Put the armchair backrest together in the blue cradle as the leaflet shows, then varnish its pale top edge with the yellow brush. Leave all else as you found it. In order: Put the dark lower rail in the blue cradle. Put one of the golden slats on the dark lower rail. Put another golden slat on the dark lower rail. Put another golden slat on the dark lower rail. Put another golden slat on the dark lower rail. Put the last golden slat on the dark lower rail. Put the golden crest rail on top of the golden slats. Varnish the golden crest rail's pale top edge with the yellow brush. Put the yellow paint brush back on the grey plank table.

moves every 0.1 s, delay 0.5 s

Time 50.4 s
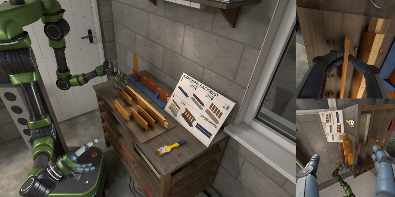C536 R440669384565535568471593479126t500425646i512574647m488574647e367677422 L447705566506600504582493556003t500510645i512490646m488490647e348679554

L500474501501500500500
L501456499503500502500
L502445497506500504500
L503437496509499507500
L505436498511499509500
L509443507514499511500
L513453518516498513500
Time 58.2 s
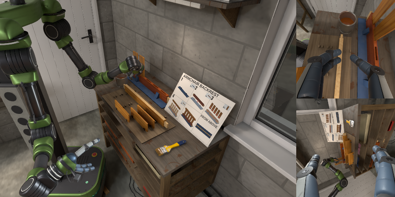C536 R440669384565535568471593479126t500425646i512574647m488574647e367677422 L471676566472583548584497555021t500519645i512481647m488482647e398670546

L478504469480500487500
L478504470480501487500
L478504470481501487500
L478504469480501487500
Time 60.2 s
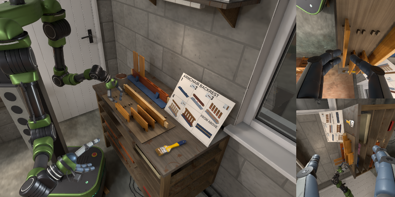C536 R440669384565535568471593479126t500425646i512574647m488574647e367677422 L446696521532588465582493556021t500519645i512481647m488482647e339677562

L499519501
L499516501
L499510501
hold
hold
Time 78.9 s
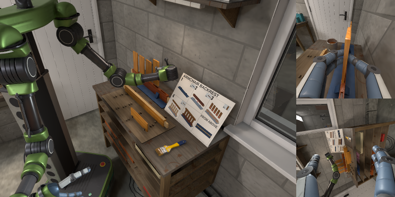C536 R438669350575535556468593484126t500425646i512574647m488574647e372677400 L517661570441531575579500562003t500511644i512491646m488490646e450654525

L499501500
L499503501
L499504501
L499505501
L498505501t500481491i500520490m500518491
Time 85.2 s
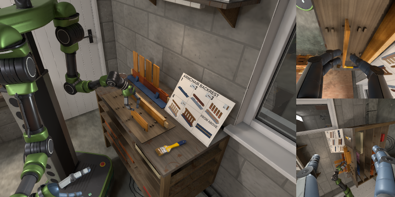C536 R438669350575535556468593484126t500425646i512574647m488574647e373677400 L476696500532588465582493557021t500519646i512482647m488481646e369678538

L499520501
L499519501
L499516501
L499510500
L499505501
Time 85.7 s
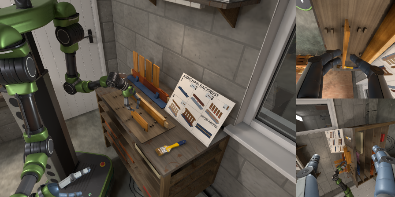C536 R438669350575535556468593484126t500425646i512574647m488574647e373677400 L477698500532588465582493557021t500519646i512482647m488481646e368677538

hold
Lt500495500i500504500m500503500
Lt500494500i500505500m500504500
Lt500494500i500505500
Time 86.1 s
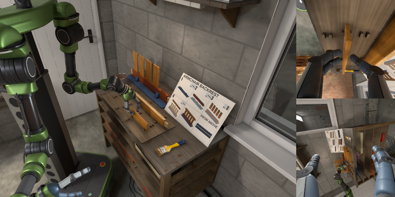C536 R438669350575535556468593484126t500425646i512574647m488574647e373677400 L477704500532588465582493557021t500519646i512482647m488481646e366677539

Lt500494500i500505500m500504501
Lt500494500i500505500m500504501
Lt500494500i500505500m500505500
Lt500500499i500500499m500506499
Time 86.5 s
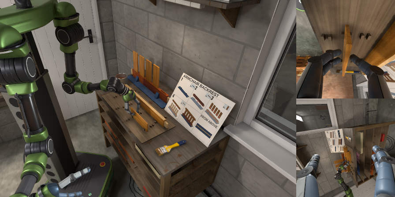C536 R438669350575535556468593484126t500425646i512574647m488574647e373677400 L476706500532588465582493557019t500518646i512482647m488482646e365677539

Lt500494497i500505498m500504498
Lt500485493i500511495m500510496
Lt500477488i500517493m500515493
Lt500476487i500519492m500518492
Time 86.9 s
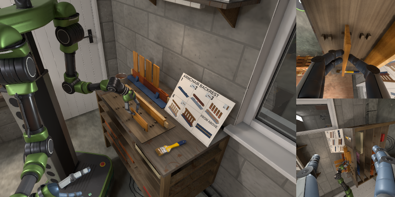C536 R438669350575535556468593484126t500425646i512574647m488574647e373677400 L476706500532588465582493557007t500511646i512487647m488486647e365677539

Li500519491m500519491
hold
hold
L499487501t500478488
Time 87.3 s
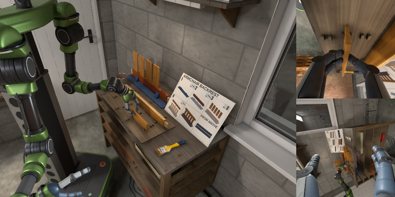C536 R438669350575535556468593484126t500425646i512574647m488574647e373677400 L476706500532588465582493557005t500510646i512488647m488488647e365677539

L500473500
L501456498503500502500
L502444497506500505500
L504437497509500507500
L507435499512500509500
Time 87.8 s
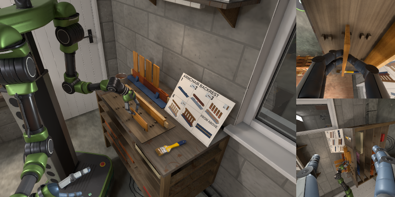C536 R438669350575535556468593484126t500425646i512574647m488574647e373677400 L476706500532588465582493556003t500509645i512489646m488489647e365677539

L513443509515499512500
L518454519517499514500
L523465528518498515500
L525471532519499514500
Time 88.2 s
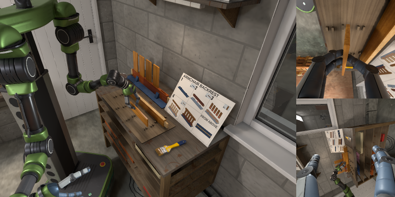C536 R438669350575535556468593484126t500425646i512574647m488574647e373677400 L477690499529591469582493556003t500509645i512489646m488489647e372678537

L527474534520499513500
L528476533520499512500
L530479532520499511500
L530482530520499512500
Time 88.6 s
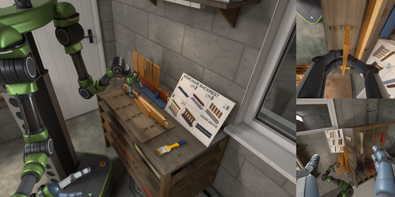C536 R438669350575535556468593484126t500425646i512574647m488574647e373677400 L482672503516598486583495556003t500509645i512489646m488489647e397679526

L530485528519499513500
L530487527518498514500
L531489526517497515500
L531491526517497515500
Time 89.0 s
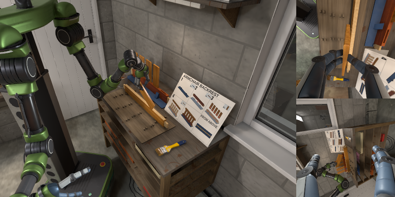C536 R438669350575535556468593484126t500425646i512574647m488574647e373677400 L491664515500600509583495556003t500509645i512489646m488489647e419673520

L532494526518498515500
L533496526518498514500
L533498526518499513500
L533500526518499513500
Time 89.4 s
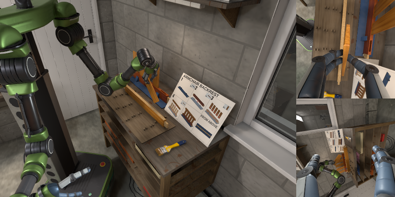C536 R438669350575535556468593484126t500425646i512574647m488574647e372677400 L502658525483594531582496556003t500509645i512489646m488489647e433666517

L534503527519499513500
L534506527519499513500
L532510527518499513500
L529514525516500512500
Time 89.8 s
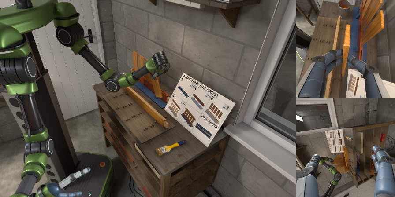C536 R438669350575535556468593484126t500425646i512574647m488574647e372677400 L513656534465580549581500559003t500509645i512489646m488489647e445657516

L520518518511500508500
L511520511507500504500
L503515505
L500508502
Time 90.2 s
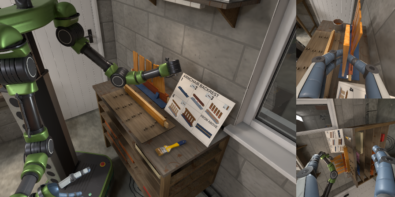C536 R438669350575535556468593484126t500425646i512574647m488574647e372677400 L524657544452560564580500560003t500509645i512489646m488489647e455648516

L499502501
hold
hold
L499501502499503500500
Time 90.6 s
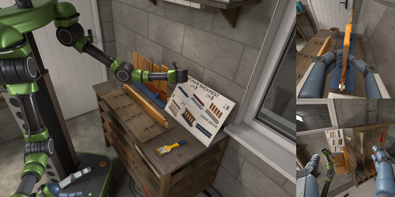C536 R438669350575535556468593484126t500425646i512574647m488574647e372677400 L531663550445545570579500561003t500509645i512489646m488489647e462639516

L499502503498505500500
L499504503498505500500
L499504502
L499505501
L499506501
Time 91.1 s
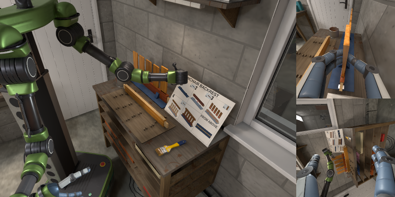C536 R438669350575535556468593484126t500425646i512574647m488574647e372677400 L531664550446545571579500561003t500509645i512489646m488489647e462638516

L499508501
L499509501
L499509501
L499509501
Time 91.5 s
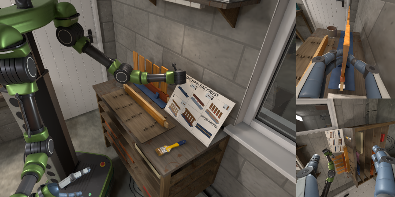C536 R438669350575535556468593484126t500425646i512574647m488574647e372677400 L532666551449547572582501557003t500509645i512489646m488489647e460642517

L499508501
L499507501
hold
hold
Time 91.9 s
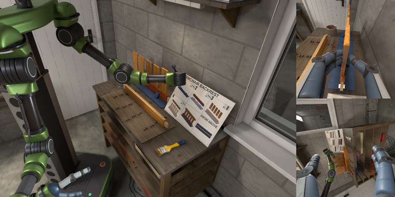C536 R438669350575535556468593484126t500425646i512574647m488574647e372677400 L532668551449547573582501557003t500509645i512489646m488489647e460642517

Lt500479489m500520491
hold
hold
L498502501t500489495i500510496m500510496
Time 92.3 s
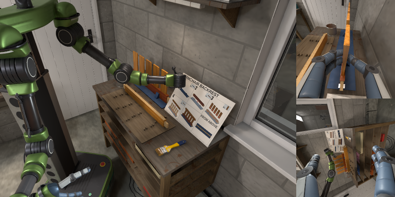C536 R438669350575535556468593484126t500425646i512574647m488574647e372677400 L532672551449547573582501557003t500509645i512489646m488489647e460641517

Lt500499500i500501500m500501500
Lt500501500i500499500m500499500
Lt500503500i500497500m500497500
Lt500503499i500496499m500496499
Lt500507500i500495500m500495500
L499499501m500497500
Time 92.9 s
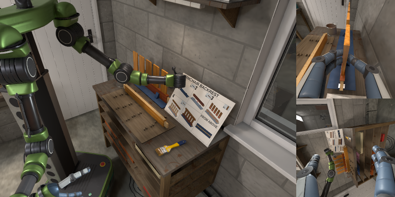C536 R438669350575535556468593484126t500425646i512574647m488574647e372677400 L532672551450547573582501557003t500509645i512489646m488488647e460641517

Li500499500
L502496496t500503500i500499500m500499500
L508490487t500502500
L502486478499500499500m500499500
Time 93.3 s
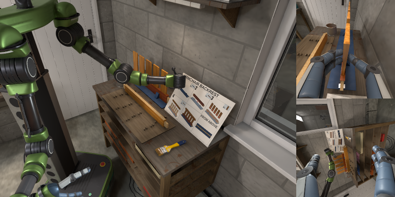C536 R438669350575535556468593484126t500425646i512574647m488574647e372677400 L532672551449547573582501557009t500512645i512486647m488486647e460642517

L483487472496500497500
L463493472493500495500t500506500i500494500m500494500
L449502478488500492500m500494500
L445510486484500490500t500504499
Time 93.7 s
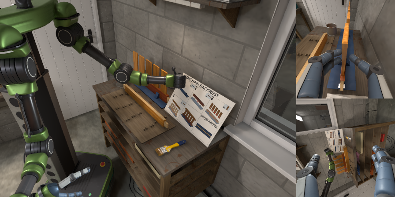C536 R438669350575535556468593484126t500425646i512574647m488574647e372677400 L532672550449547573582501557018t500518646i512483647m488483647e461641517

L442518492481499489500t500489498i500497500m500497500
L443523496480498489500t500478497
L443526499480497489500t500472497
L444529502479496489500t500469496
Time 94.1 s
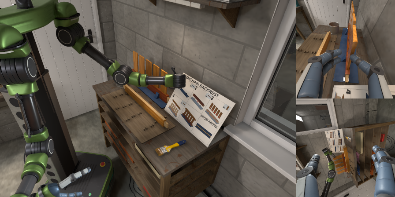C536 R438669350575535556468593484126t500425646i512574647m488574647e372677400 L529668541451551571583501556024t500523646i512481647m488481647e457645513

L443533503479496491500t500462495
L446539504480495492500t500458493
L455547503483496494500t500460491
L467551503488496497500t500467490
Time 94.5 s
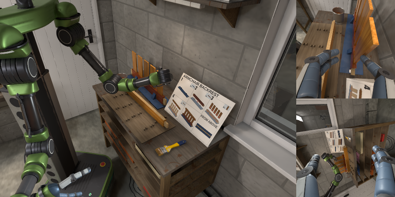C536 R438669350575535556468593484126t500425646i512574647m488574647e372677400 L513672535463571560584498553053t500546647i512476647m488476647e440661516

L480547502493496499500t500475492
L488536502496497501500t500481493
L491523502t500485495
Lt500490497
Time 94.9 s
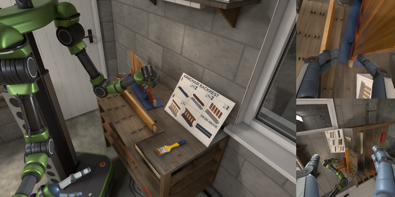C536 R438669350575535556468593484126t500425646i512574647m488574647e372677400 L498681534477588542585497553041t500534646i512475647m488475647e421672522

Lt500493498
Lt500495499
Lt500497500
Lt500499500
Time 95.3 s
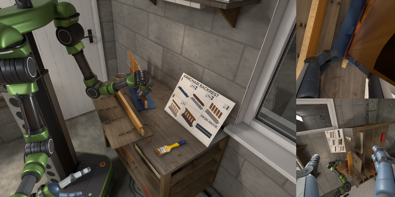C536 R438669350575535556468593484126t500425646i512574647m488574647e372677400 L491696534481593532584498555021t500514642i512475647m488475647e408677526

Lt500501501
L497503503t500502501
Lt500504501
Lt500505501
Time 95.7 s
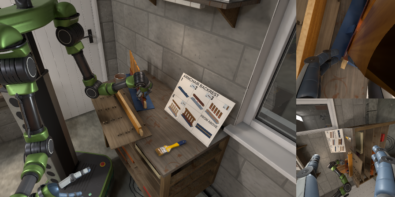C536 R438669350575535556468593484126t500425646i512574647m488574647e372677400 L490698534481593532583499555021t500514643i512475647m488475647e407677526

Lt500507502
Lt500507502
Lt500507502
Lt500505501
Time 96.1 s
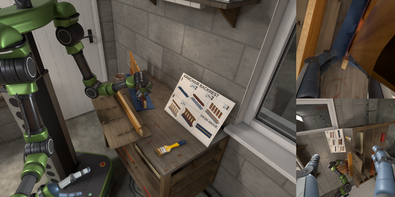C536 R438669350575535556468593484126t500425646i512574647m488574647e372677400 L489698533480593531583499555024t500516644i512475647m488475647e407677526

L499500501500499500500t500503500
L500500501
Lt500499500
Lt500499500
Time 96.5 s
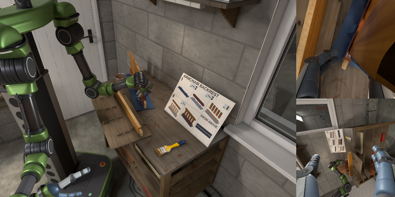C536 R438669350575535556468593484126t500425646i512574647m488574647e372677400 L489699534479593531583500556030t500523645i512475647m488475647e407677526

hold
hold
hold
hold
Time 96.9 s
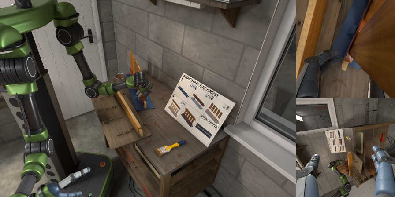C536 R438669350575535556468593484126t500425646i512574647m488574647e373677400 L489699534479593531583500556035t500527646i512475647m488475647e407677526

L501497495
L503495489
L505493484
L506493482
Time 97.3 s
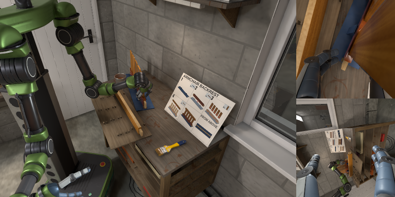C536 R438669350575535556468593484126t500425646i512574647m488574647e372677400 L489699534479593531583500556034t500526646i512475647m488475647e407677526

L506493483
L505494485
L503495491
hold
L500499500
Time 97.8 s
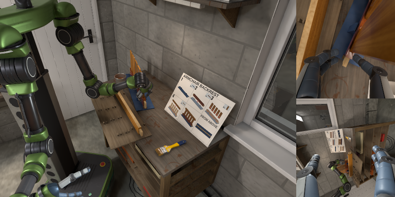C536 R438669350575535556468593484126t500425646i512574647m488574647e372677400 L490698531479593531583500556034t500526646i512475647m488475647e409676525

hold
hold
L496501501501502496500t500494500i500505500m500506500
L493502500503503492500
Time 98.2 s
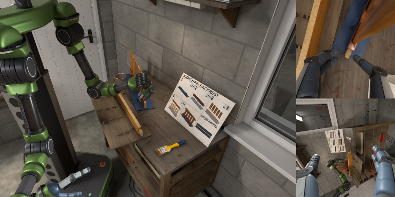C536 R438669350575535556468593484126t500425646i512574647m488574647e372677400 L492696525479593531583500556034t500526646i512475647m488475647e413675523

L488503500504505486500t500494500i500505500
L485504499505506482500t500494500i500505500m500506500
L483506500506507480500i500505500
L483506500507508479500t500494498i500504499m500504499
L484507500507508479500t500499500i500503500m500502500
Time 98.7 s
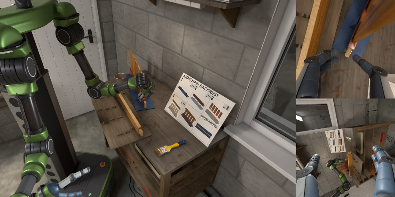C536 R438669350575535556468593484126t500425646i512574647m488574647e372677400 L492696525480593531583499556032t500525646i512476647m488476647e412675523

L484507499507508478500i500501500
L484507499507508478500
L484507501506508480500
L485511510505506484500
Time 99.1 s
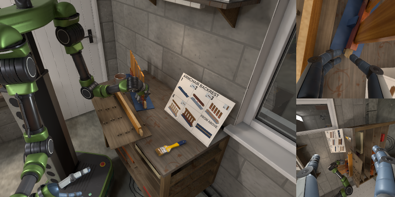C536 R438669350575535556468593484126t500425646i512574647m488574647e372677400 L488697525500593538584480550018t500518646i512482647m488483647e398678526

L487515520503504489500
L489519529502502494500
L492520533
L496518531
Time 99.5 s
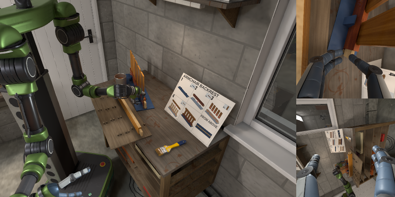C536 R438669350575535556468593484126t500425646i512574647m488574647e373677400 L484699524527585545580454539014t500516646i512485646m488485647e381679534

L502513526
L510508519500499500500
L517504512500498500500
L524501507500496500500
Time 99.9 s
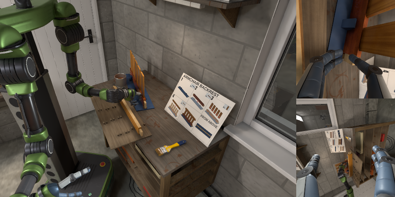C536 R438669350575535556468593484126t500425646i512574647m488574647e373677400 L480704530543578547574440532014t500517646i512485646m488485647e368677541

L529500504500494500500
L535502504499493500500t500508503
L539502505499493501500t500513504
L539502505500494501500t500515505
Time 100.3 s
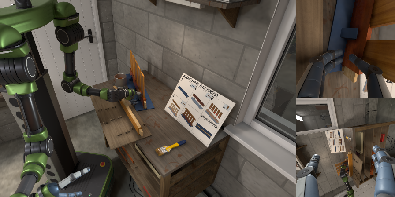C536 R438669350575535556468593484126t500425646i512574647m488574647e373677400 L480709539543577547574440532014t500517646i512485646m488485647e363676541

L538501505500494501500t500517505
L537500506500493501500t500518505
L537499506499493501500t500518505
L536499507499493501500t500518504
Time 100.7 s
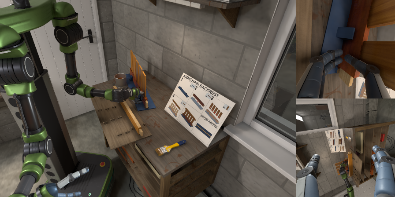C536 R437669350575535556468593484126t500425646i512574647m488574647e372677400 L487709541541577550571439536004t500506642i512485646m488485647e371678536

L536499507500494500500t500517504
L534499508500494500500t500517503
L534499509500494500500
L531499509499495501500t500517504
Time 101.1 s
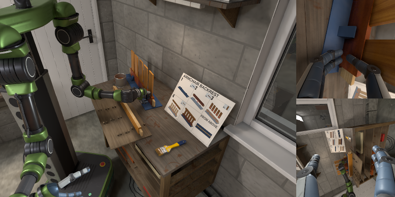C536 R437669350575535556468593484126t500425646i512574647m488574647e373677400 L498710543536577553568439542008t500511644i512485646m488485647e384679532

L528499508499495501500t500517504
L525499508499496500500t500517504
L521499507500497500500
L516499506500498500500t500517504
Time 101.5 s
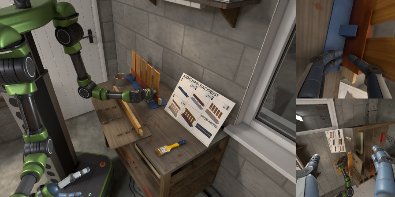C536 R437669350575535556468593484126t500425646i512574647m488574647e373677400 L509710545532577556564439547011t500514645i512485646m488485647e397679528

hold
hold
Lt500514503
Lt500513503
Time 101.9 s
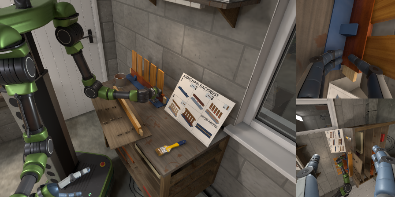C536 R437669350575535556468593484126t500425646i512574647m488574647e373677400 L517710548527577558561440552013t500516645i512485646m488485647e407677526

Lt500512503
Lt500511502
Lt500509502
Lt500508502
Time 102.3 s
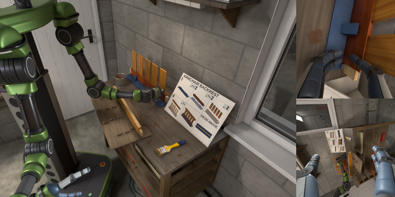C536 R438669350575535556468593484126t500425646i512574647m488574647e373677400 L521710549526577558560440553016t500519646i512485646m488485647e411676526

Lt500507501
Lt500506501
Lt500505501
Lt500504501
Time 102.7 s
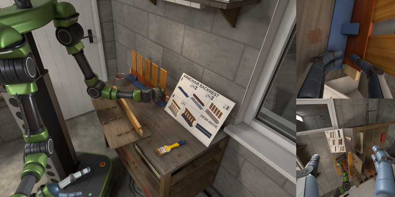C536 R438669350575535556468593484126t500425646i512574647m488574647e373677400 L521710549526577558560440553018t500520647i512485646m488485647e411676526

L500498501t500503501
Lt500502500
Lt500501500
Lt500500499
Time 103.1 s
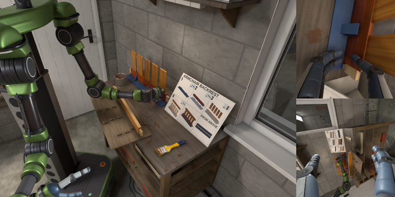C536 R438669350575535556468593484126t500425646i512574647m488574647e373677400 L521710549526577558560440553019t500521647i512485646m488485647e411676526

Lt500499500
Lt500498500
Lt500496499
L497498499
L489494494t500497499
L479490487t500504500i500494500m500494500
L468485481499501501500t500509500i500491500m500490500
L460483477498502504500t500508500
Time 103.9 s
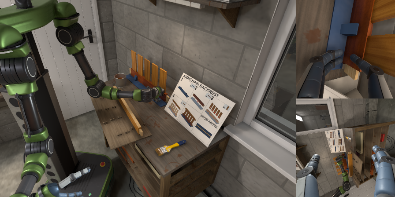C536 R438669350575535556468593484126t500425646i512574647m488574647e373677400 L521709549526577558560440553018t500520647i512485646m488485647e411676526

L453482475496503510500
L448483474494505515500
L446485474493506518500
L445485475492507520500
